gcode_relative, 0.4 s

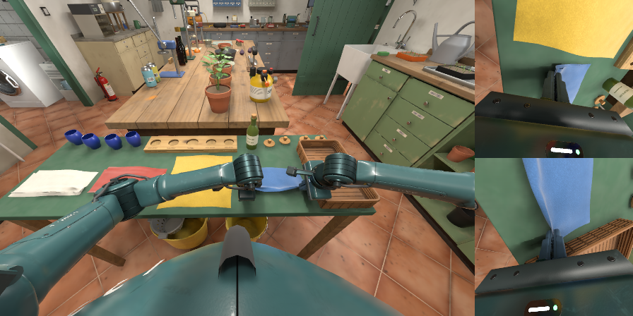R 435 -232 830, 41 1 -91, 91 2 41, 2. L 432 -26 829, 40 -1 -92, 92 2 40, 2. Base. Head 0 45. Camera 111 0 1296, 71 0 -71, 0 -100 0

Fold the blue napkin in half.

T1 G91 G1 X-0.3 Y0.2 Z0.1 A0.0 B0.0 C0.0 S20.2
T2 G91 G1 X0.0 Y0.0 Z0.0 A0.0 B0.0 C0.0 S20.2
